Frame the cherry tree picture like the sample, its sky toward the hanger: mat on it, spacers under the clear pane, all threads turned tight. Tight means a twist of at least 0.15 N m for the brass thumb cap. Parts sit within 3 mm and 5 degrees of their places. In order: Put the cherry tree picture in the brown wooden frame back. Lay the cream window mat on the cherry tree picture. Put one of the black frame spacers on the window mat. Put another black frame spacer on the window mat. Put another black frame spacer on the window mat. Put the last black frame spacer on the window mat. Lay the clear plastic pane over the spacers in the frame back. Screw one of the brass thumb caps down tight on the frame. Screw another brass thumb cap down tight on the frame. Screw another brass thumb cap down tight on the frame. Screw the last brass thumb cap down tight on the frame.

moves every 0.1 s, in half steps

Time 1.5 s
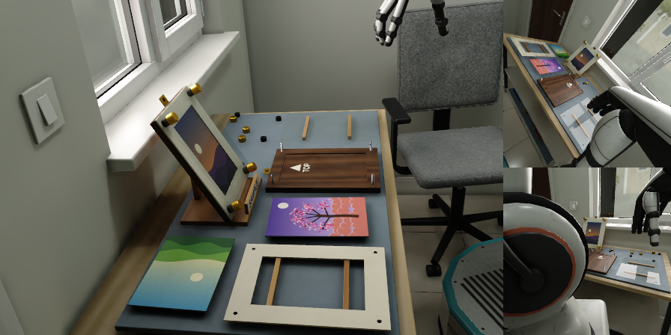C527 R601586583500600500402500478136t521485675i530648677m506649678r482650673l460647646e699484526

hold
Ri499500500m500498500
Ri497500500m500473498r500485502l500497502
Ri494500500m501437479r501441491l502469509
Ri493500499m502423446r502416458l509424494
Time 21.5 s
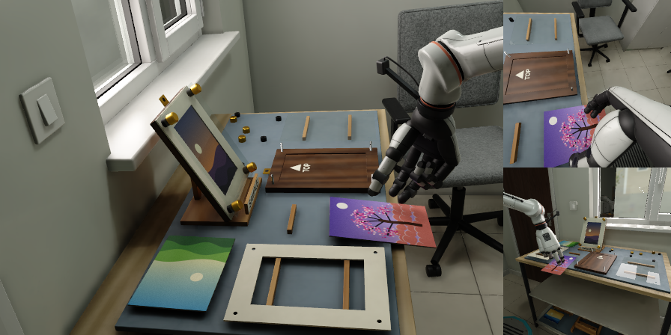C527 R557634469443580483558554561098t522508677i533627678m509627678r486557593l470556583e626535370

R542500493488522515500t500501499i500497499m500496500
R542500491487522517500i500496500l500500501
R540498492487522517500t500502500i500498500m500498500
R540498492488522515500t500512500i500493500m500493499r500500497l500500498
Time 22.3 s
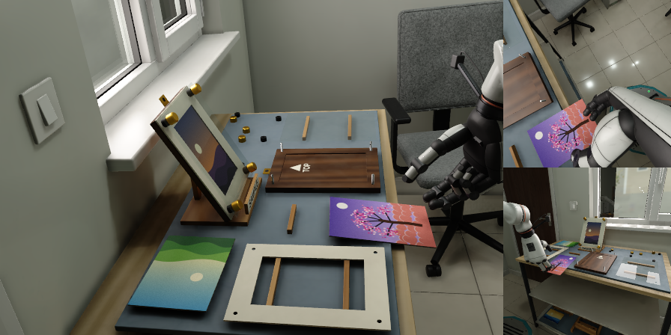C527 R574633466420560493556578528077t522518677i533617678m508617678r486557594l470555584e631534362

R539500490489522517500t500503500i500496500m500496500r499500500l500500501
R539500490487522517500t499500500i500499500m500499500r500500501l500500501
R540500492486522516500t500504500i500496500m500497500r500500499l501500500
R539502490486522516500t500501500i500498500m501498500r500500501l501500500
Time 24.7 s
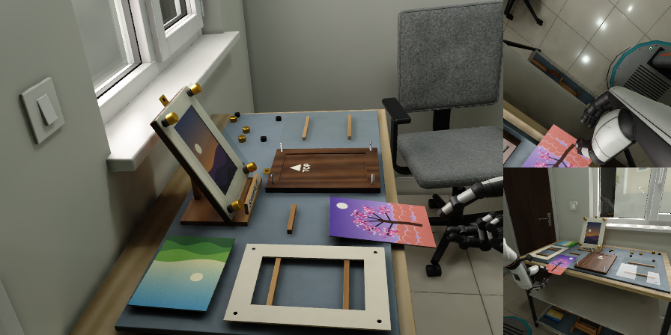C527 R588654463409538515537593494036t521538677i533595678m509595678r486557594l469555585e632535370

Rt500499500
R497500499l501500500
hold
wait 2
R484506502
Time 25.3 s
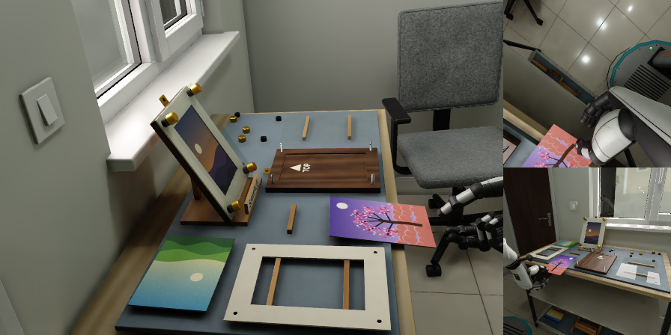C527 R588655463409538515537593494036t521538676i533595678m509595678r486557594l470555585e632535370

R468512501t500501500i500498500m500498500
R465510502t501503499i500497499m500498499r500500499l500500499
R468504501t500502500i500497500m500498500r500500499l500500499
R471498502t500502500i500498500m500499500
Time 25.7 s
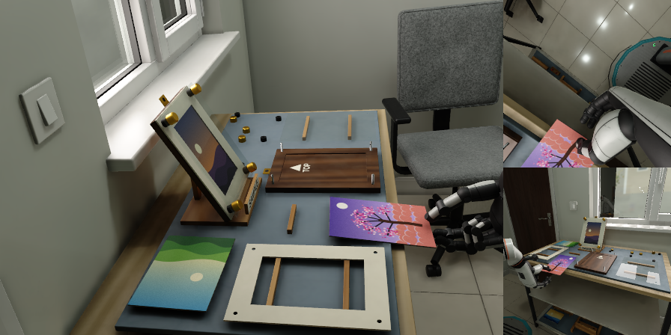C527 R581656464409538515537593494032t521540676i533592678m509593677r486557593l470555584e631535372

R472496504t501508499i500496499m500496499r500501497l500501497
R478496504t500502500i500498500m500497500r500500501l500500501
R484498502t500503499i500497499m500498499r500500501l501500500
Rt501510498i499494499m500495499r500500498l501500498
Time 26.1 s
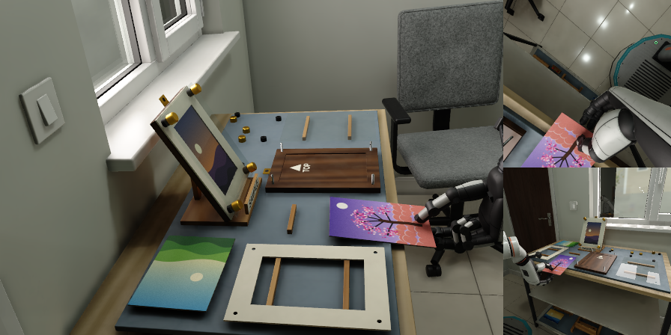C527 R576656465409538515537593494025t522544676i533589678m509590677r486557593l470555584e630535373

Rt500499500i500501500m500500501r500500501l501500501
Rt500505499i500498499m500497499r500500498l500500499
Rt499495502i501502501m500500501r500500502l500500502
Rt499499502i500498501m500496501
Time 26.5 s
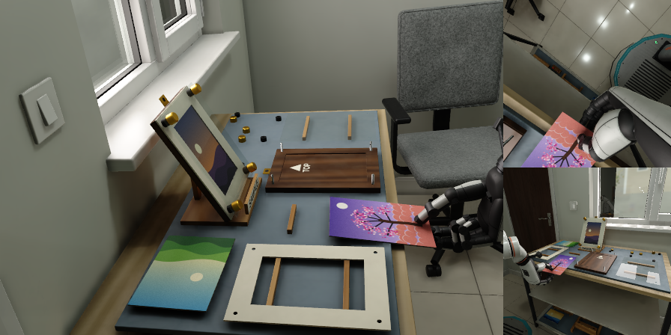C527 R576656465409538515537593494018t522548675i533587677m509587677r486557592l470556583e630535373

Rt499499501i500499501
Rt500504500i500496500m500495500
Rt500505500i500495500m500494500
Rm500494499
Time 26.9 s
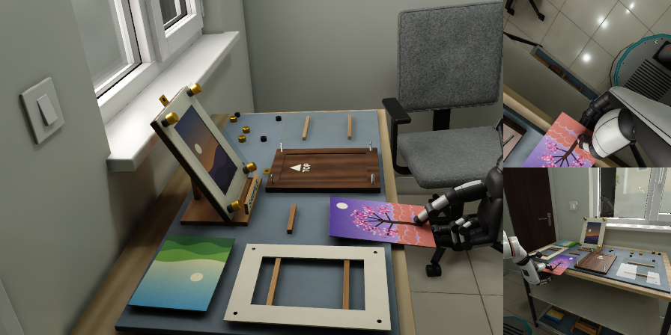C527 R576656465409538515537593494013t521549676i534584678m509582678r486557593l470556584e630535373

Rt500503500i500496500m500495500
Rt500504500i500495500m500495500
Rt500504500i500495500m500495500
Rt500499500i500495500
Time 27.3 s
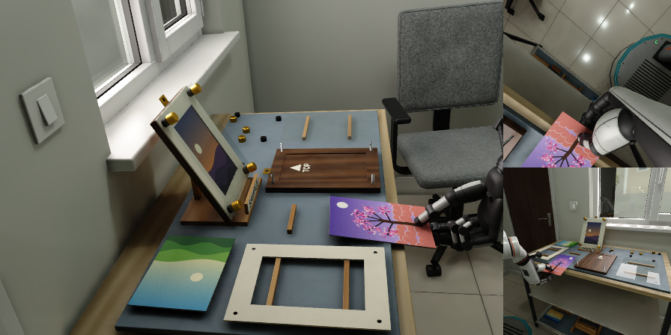C527 R576656465409538515537593494004t521552677i534578678m509577679r486557593l470556584e630535373

Rt500499500i500495500m500500499
Rt501511497i499496499m499495498r500500499l500500499
Rt502521493i498494496m499492496r500500496l501500496
Rt503528490i497491495m499489495
